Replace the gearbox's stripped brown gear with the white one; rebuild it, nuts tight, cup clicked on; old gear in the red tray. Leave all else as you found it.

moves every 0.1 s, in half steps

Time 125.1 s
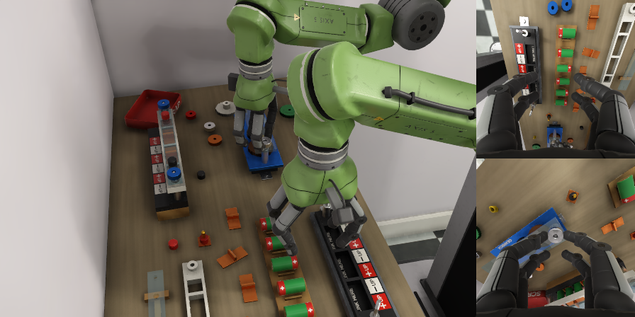C541 R502651435500600500463500407021t518482647i518519647m482517647r482483647e575601459 L521635360500600500402500482056t518536647i518464647m482464647r482536647e596589366

R501498492500450500500t500512495i500482493m500483493r500517493
R501498486500408500500t500517492i500475488m500478489r500522489
R502498482500386500500t500516493i500477490m500484492r500516492
R504498482500380500500t500518492i500475489m500487494r500513494
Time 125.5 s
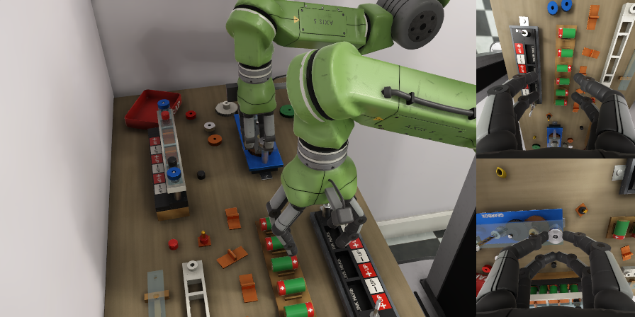C541 R502651432500600500525500403017t518483646i518517646m482506642r482495642e574600459 L521636360500600500402500482056t518536647i518464647m482464647r482536647e596589366

R508498483498380500500t500518493
R513498485498380500500
R517498488500380502500
R519498490500380502500
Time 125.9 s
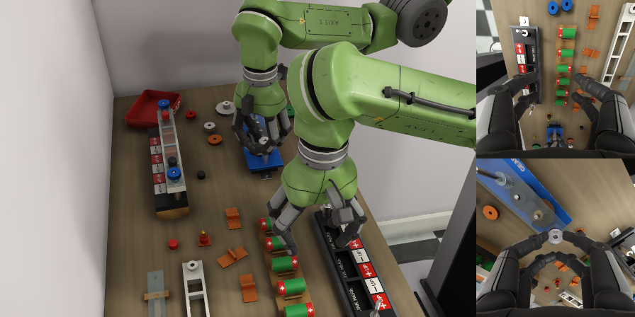C541 R505651429500600500589500455017t519484646i518517646m482506642r482495642e575599458 L521635360500600500402500482056t518536647i518464647m482464647r482536647e596589366

R520498494500380500500t500517493i500476490m500488495r500512495
R520498498500380500500t500516493i500478491m500489495r500511495
R520498504500380500500m500490495r500510495
R521498506500378500500t500515494i500480492m500491496r500508496
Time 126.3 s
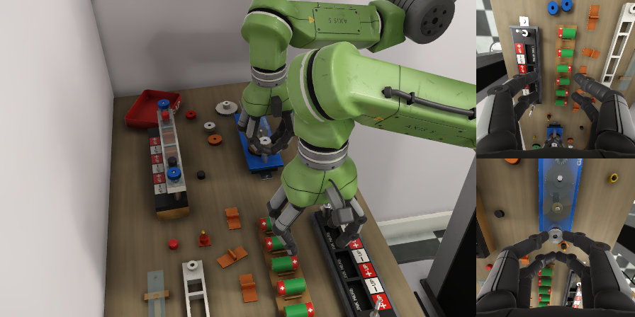C541 R508651429500600500593500537017t519483646i518517646m482506643r482495643e578598459 L521635360500600500402500482056t518536647i518464647m482464647r482536647e596589366

R519498510500380500500t500514494i500481492m500493496r500507496
R515498513500380500500t500513495i500482493m500493497r500507497
R512498517500380500500i500483493m500494497r500506497
R510498519500380500500i500482493
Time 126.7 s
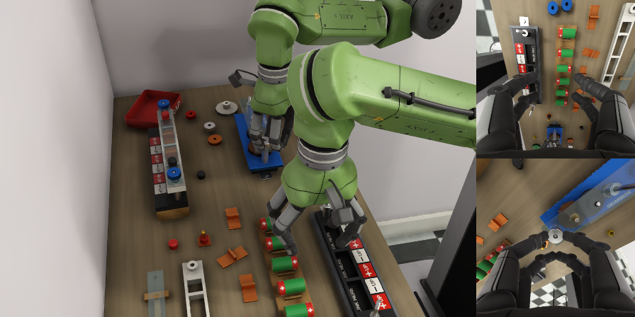C541 R511651432500600500533500594018t519483647i518517646m482506643r482494643e581596461 L521635360500600500402500482056t518536647i518464647m482464647r482536647e596589366

R506498520500380500500e509498505 Le498498500
R502498520500380500500t499513495
R498498518500378500500
R496498517500386502500i501483494
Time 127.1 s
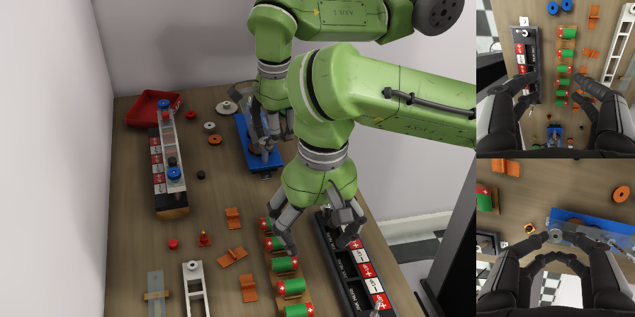C541 R511651435500600500451500587018t518483647i518517646m482506643r482494643e583595462 L521636360500600500402500482056t518536647i518464647m482464647r482536647e596589366

R497498510500426502500
R500498504500470500500
Rt500512496i501483494m500495498r500505498
Rt500511496i501484494m500496498r500504498
Rt500508497i501488496m500497499r500503499
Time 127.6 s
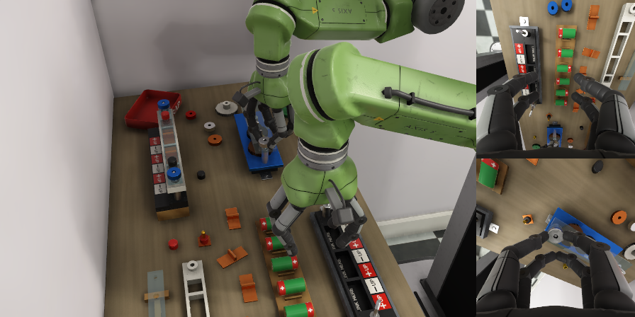C541 R510650436500600500433500574018t519484647i518517647m482506643r482494643e583594462 L521636360500600500402500482056t518536647i518464647m482464647r482536647e596589366

R502498502500504500500t500503499i500496499m500499500r500501500
R504498500500512500500t500499500i500501500m500501500r500499500
R505500493500550500500t500499500
R509500487500592500500t500499500i500502500m500502500r500498500
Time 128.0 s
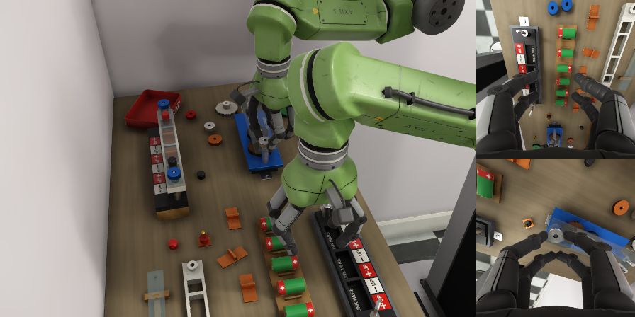C541 R511651435500600500452500588022t519481647i518520647m482508643r482493643e583595462 L521635360500600500402500482056t518536647i518464647m482464647r482536647e596589366

R508498483500616500500t500498500i500502500m500502500r500498500
R504498482500622500500t500496500i500504500m500508501r500492501
R498500482500622500500t500496499m500510502r500490502
R496500482500622500500t500498499i500501499m500510502r500490502
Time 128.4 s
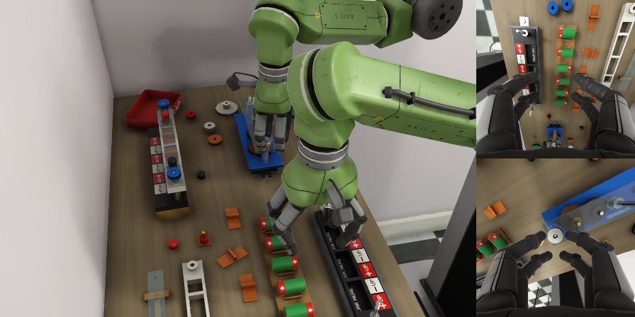C541 R511651432500600500534500594030t519477647i518523647m482515645r482485644e582597461 L521635360500600500402500482056t518536647i518464647m482464647r482536647e596589366

R492500485500622500500m500507502r500492502
R489498487500622500500m500505502
R487500489500622500500m500503501r500497501
R485498493500622500500
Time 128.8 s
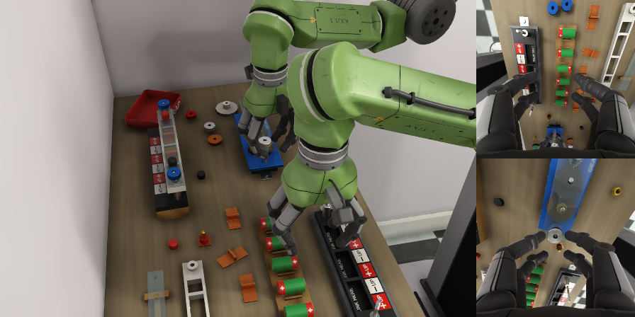C541 R508651429500600500594500535028t519478646i518522646m482521646r482479646e579598460 L521635360500600500402500482056t518536647i518464647m482464647r482536647e596589366

R484498498500620500500m500501500
R482498502500620500500
R484500504500622500500
R487500507500622500500
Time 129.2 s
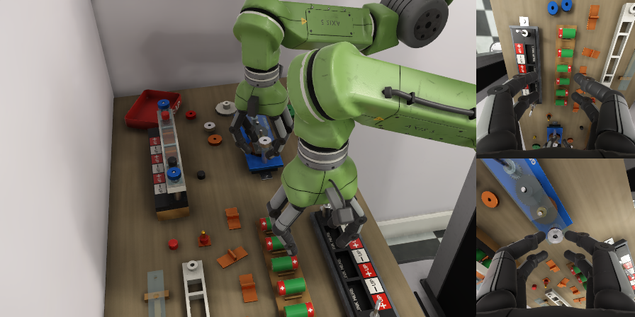C541 R505651429500600500588500452028t519478646i518522646m482522646r482479646e575599458 L521636360500600500402500482056t518536647i518464647m482464647r482536647e596589366

R487500513500622500500
R489498515500620500500
R494498517500620500500
R496498518500622500500
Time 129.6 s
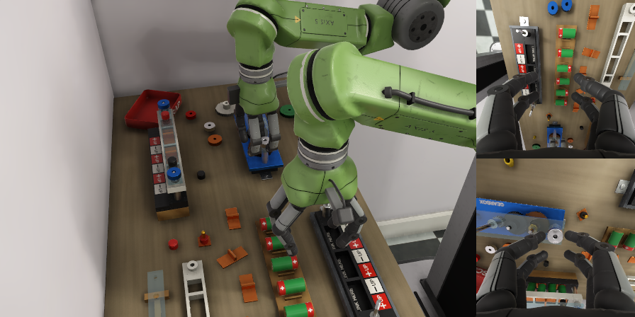C541 R502651432500600500522500402028t519478646i518522646m482522646r482479646e574600458 L521635360500600500402500482056t518536647i518464647m482464647r482536647e596589366

R502500520500622500500
R504500518500614500500
R503498512500574500500
hold
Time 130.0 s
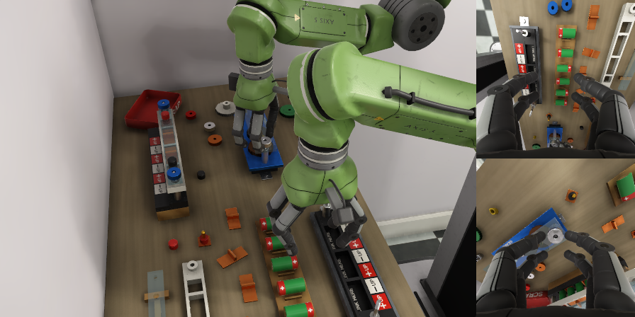C541 R503651435500600500458500409028t519478646i518522646m482522646r482479646e575601459 L521635360500600500402500482056t518536647i518464647m482464647r482536647e596589366

R502498502500504500500
R502500500
hold
Rt500502500i500498500m500498500r500502500
R502498500500498500500t500504500i500496500m500495500r500504500
R502498500500496500500
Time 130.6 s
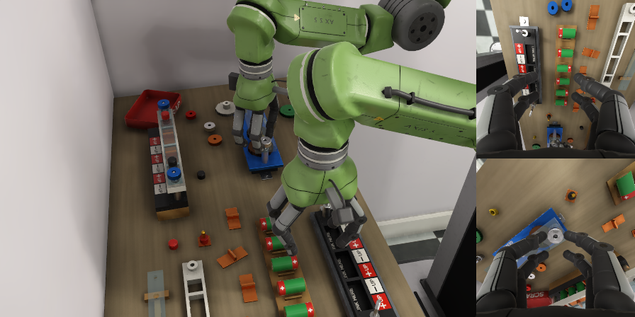C541 R503651435500600500458500409024t519480646i518520646m482519646r482481646e575601459 L521635360500600500402500482056t518536647i518464647m482464647r482536647e596589366

R502498500500494500500t500504500i500496500m500495500r500504500
R502498500500494500500t500501500i500499500m500499500r500501500
R502500500500494500500t500505499i500492498m500493498r500506498
R500500498500486500500t500509496i500485494m500487494r500512495
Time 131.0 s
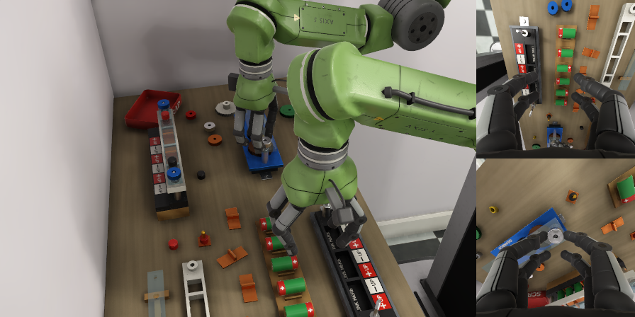C541 R503651435500600500463500407021t519482646i518519647m482514646r482485645e575601459 L521635360500600500402500482056t518536647i518464647m482464647r482536647e596589366

R499500492500450500500t500512495i500481492m500484493r500516493
R501498486500408502500i500483493m500489495r500511495
R502498482500384502500t500512496i500482494m500493498r500508498
R506498481500380500500r500507498
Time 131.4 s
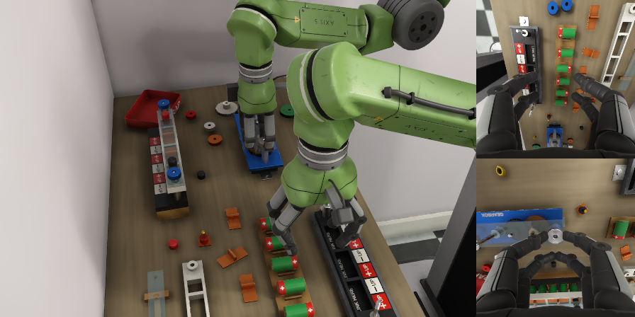C541 R502651432500600500525500403018t519483646i518517646m482506642r482493642e574600459 L521636360500600500402500482056t518536647i518464647m482464647r482536647e596589366

R508498483500380500500
R513498485500380500500t500512495
R515498488500380500500
R517498492500380500500
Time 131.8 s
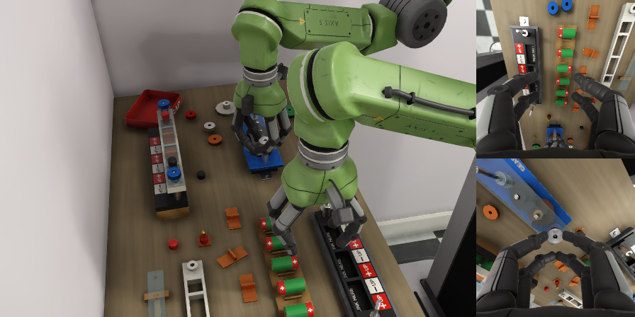C541 R505651429500600500589500455018t519483646i518517646m482506643r482494643e575599458 L521635360500600500402500482056t518536647i518464647m482464647r482536647e596589366

R520498496498380500500
R520498498498380500500
R520498502500380500500
R519498506500380502500
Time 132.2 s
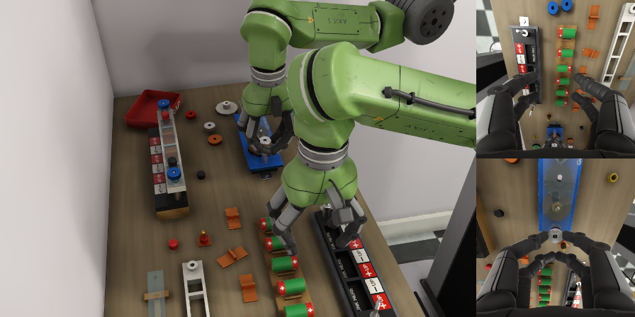C541 R508651429500600500593500537018t519483646i518517646m482506643r482494643e578598459 L521635360500600500402500482056t518536647i518464647m482464647r482536647e596589366

R517498510500380502500
R515498513500378500500
R512498515500380500500
R508498517500380500500
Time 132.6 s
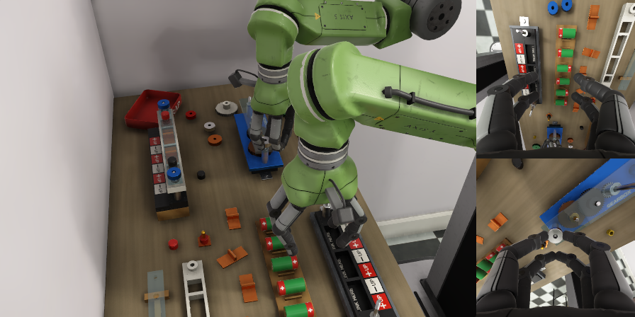C541 R511650432500600500534500594018t519483646i518517646m482506643r482494643e581597461 L521635360500600500402500482056t518536647i518464647m482464647r482536647e596589366

R504498520500380500500
R502498518500378500500
R498498518500378502500
R494498517498388502500
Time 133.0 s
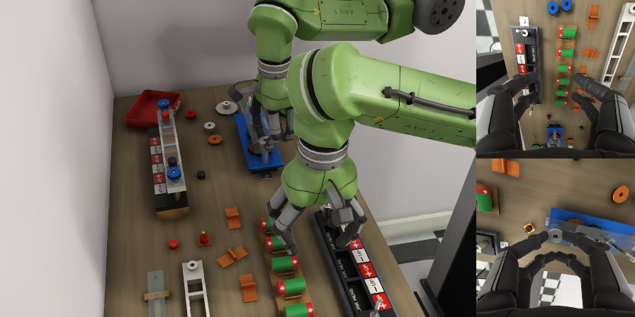C541 R511650435500600500451500587018t519483646i518517646m482506643r482494643e583595462 L521635360500600500402500482056t518536647i518464647m482464647r482536647e596589366

R497498510500426500500
R500498504500470500500
hold
hold
Rt499512496i501483493
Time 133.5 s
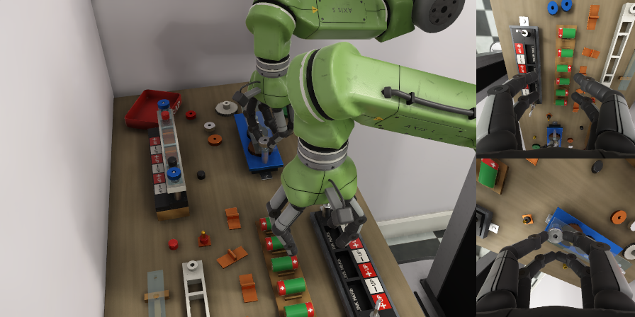C541 R510650436500600500433500574018t519483646i518517646m482506643r482494643e583594462 L521636360500600500402500482056t518536647i518464647m482464647r482536647e596589366

hold
Rt500506498i501491497m500497499r500503499
R502500500500504500500t501500500i500499500m500499500r500501500
R504500496500530500500t500499500i500501500m500501500r500499500
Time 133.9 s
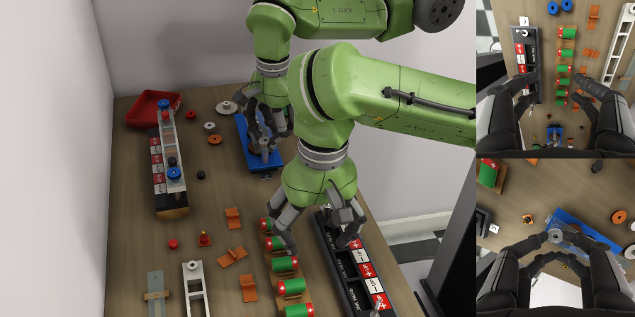C541 R510650436500600500434500575019t519482646i518518646m482506643r482493643e583594462 L521635360500600500402500482056t518536647i518464647m482464647r482536647e596589366

R507498489500574500500t500498500i500501500m500502500r500498500
R509498485500606500500i500502500m500502500r500498500
R506500481500618500500t500498500i500502500m500503500r500497500
R502500482500622500500t500497499i500503499m500503500r500497500
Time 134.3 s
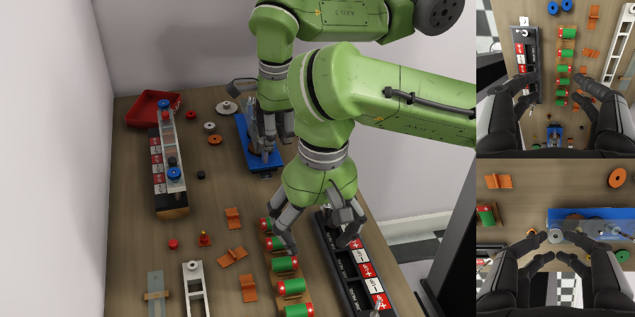C541 R511650433500600500492500600024t519480646i518520647m482508643r482491643e583595462 L521635360500600500402500482056t518536647i518464647m482464647r482536647e596589366

R498498482500622500500t500499500i500502500m500508501r500492501
R494498482500622500500m500510502r500491502
R490498485500622500500t500500501m500510502r500491502
R487498489500622500500m500507502r500494502
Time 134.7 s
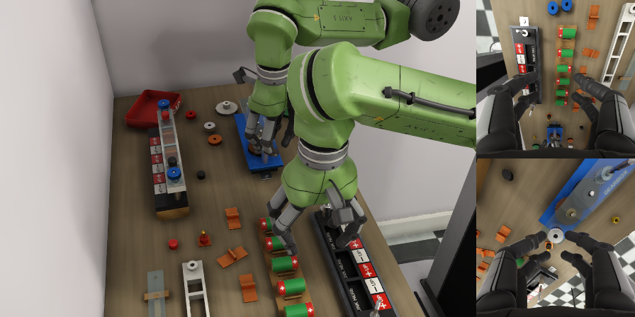C541 R510650430500600500570500571027t519479647i518522647m482517645r482482645e580597460 L521635360500600500402500482056t518536647i518464647m482464647r482536647e596589366

R485498491500620500500
R485500495500620500500m500502501r500498501
R484500498500622500500
R482500504500622500500m500501501
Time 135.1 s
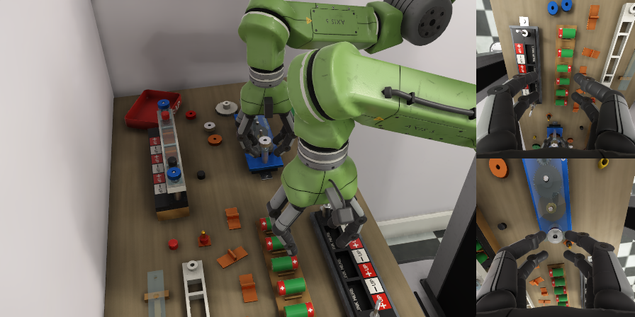C541 R506651429500600500600500493028t519478647i518522647m482521646r482479646e577599459 L521636360500600500402500482056t518536647i518464647m482464647r482536647e596589366

R483498508500622500500
R487498511500622500500
R489498513500622500500r500499500
R491498515500620500500
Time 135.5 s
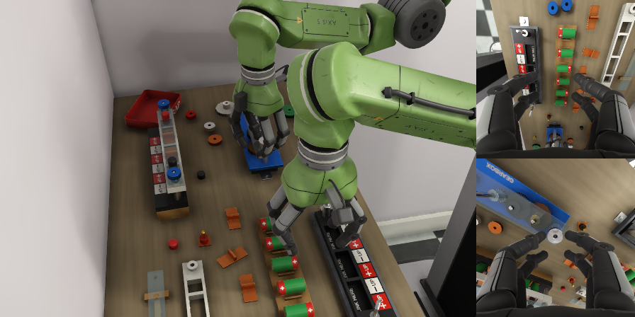C541 R503650430500600500560500420028t519478647i518522647m482522647r482479646e574600458 L521636360500600500402500482056t518536647i518464647m482464647r482536647e596589366

R494498519500620500500
R500500518500622500500
R504500520500622500500
R506500516500596500500
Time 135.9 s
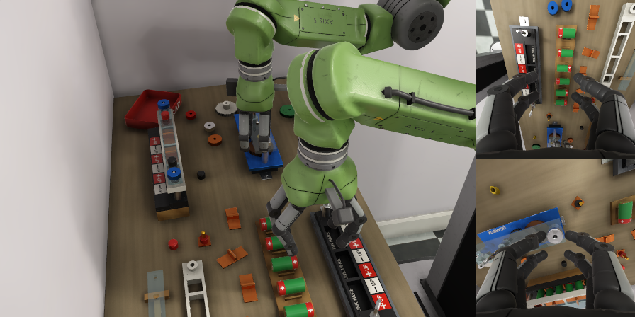C541 R502651434500600500479500402028t519478647i518522647m482522647r482478646e574601459 L521636360500600500402500482056t518536647i518464647m482464647r482536647e596589366

R503498508500550500500
hold
hold
hold
R502500500500498500500t500506500i500495500m500494500r500504500
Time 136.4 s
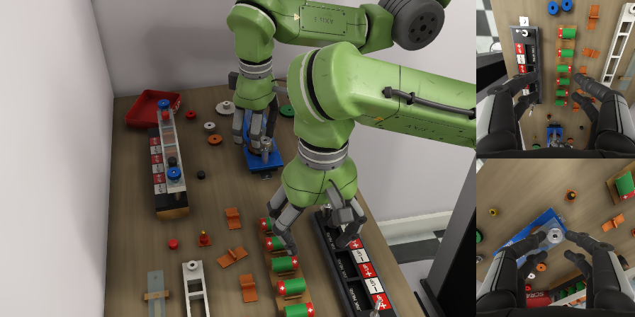C541 R502650435500600500458500409028t519478647i518522647m482522647r482478646e575601459 L521636360500600500402500482056t518536647i518464647m482464647r482536647e596589366

R502500500500496500500
R502498500500494500500i500495500m500494500r500504501
R502498500500494500500t500502499i500499499m500499499r500502500
R502500500500494500500t499507497i500492497m500493497r500506498
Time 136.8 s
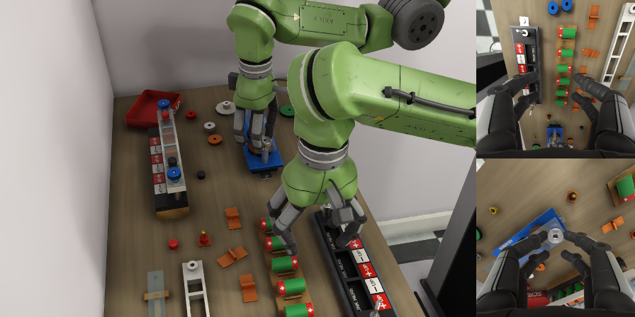C541 R503650435500600500461500408022t519482648i518520647m482516647r482482647e574601459 L521635360500600500402500482056t518536647i518464647m482464647r482536647e596589366

R500500498500486500500t499511496i500485494m500487495r500512495
R499498492500448502500t500514494i500480492m500483493r500516493
R498498484500408502500m500488495
R502498482500386500500t500514495i500480493m500493497
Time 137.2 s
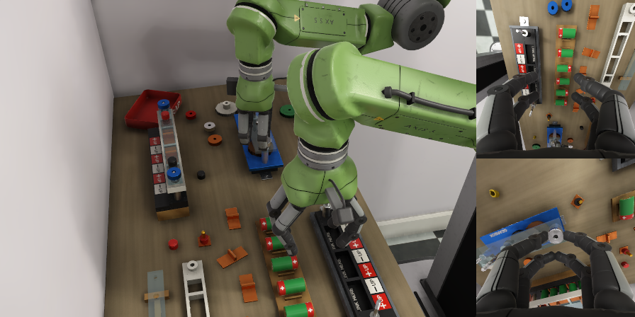C541 R502651433500600500494500400019t519483646i518518646m482505642r482492642e574600459 L521635360500600500402500482056t518536647i518464647m482464647r482536647e596589366

R506498481500380500500r500506498
R510498483500380500500i500481493
R513498485500380500500
R515498488500380500500t500513495i500483493m500496498r500505498
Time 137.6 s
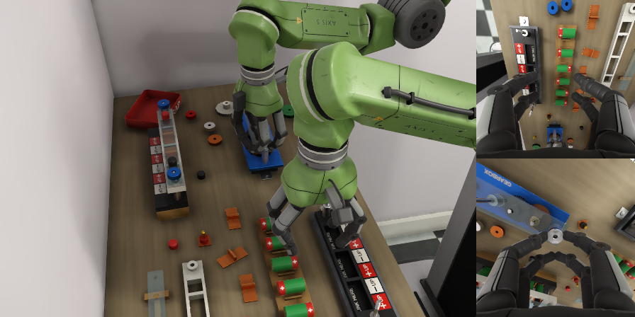C541 R503651430500600500571500430019t518483647i518518646m482505642r482493643e574599458 L521636360500600500402500482056t518536647i518464647m482464647r482536647e596589366

R519498490498380500500t500512495i500485494m500497499r500503499
R520498494498380500500t500511496i500486495m500499500r500502500
R520498498500380500500i500487495r500501500
R520498502500380500500t500510497i500487496m500499500r500501500
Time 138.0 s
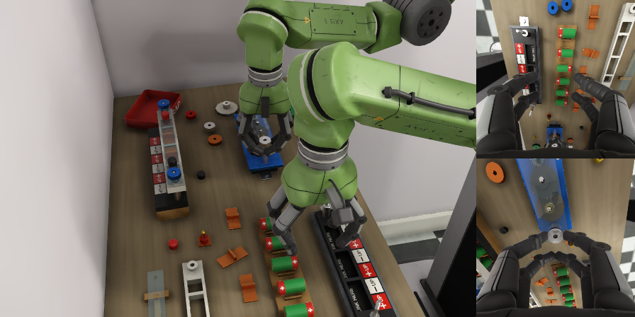C541 R507650429500600500600500507019t519483647i518518646m482506643r482492643e577598459 L521635360500600500402500482056t518536647i518464647m482464647r482536647e596589366

R521498506500380500500i500488496m500500499r500500499
R517498510500380500500t500509497i499489496m500501500r500499500
R515498515500380500500t500507497i499491497m500503501r500497501
R514498517500380500500t500506498i499492498m500503502r500496502
